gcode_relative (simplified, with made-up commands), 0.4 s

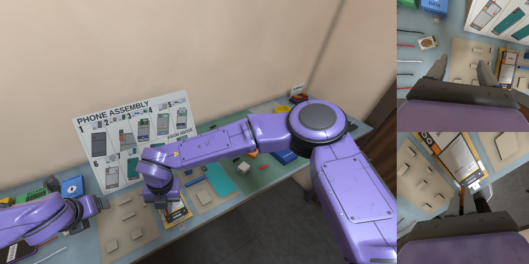R 427 14 893, 0 0 -100, -18 -98 0, 11. L 455 224 909, 49 -3 -87, 22 -96 15, 70. Base. Camera 131 -19 1451, 73 -17 -66, -22 -97 0

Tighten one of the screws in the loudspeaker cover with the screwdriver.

T1 G91 G1 X-1.6 Y-1.8 Z0.0 A0.1 B-0.2 C-46.8 S0.0
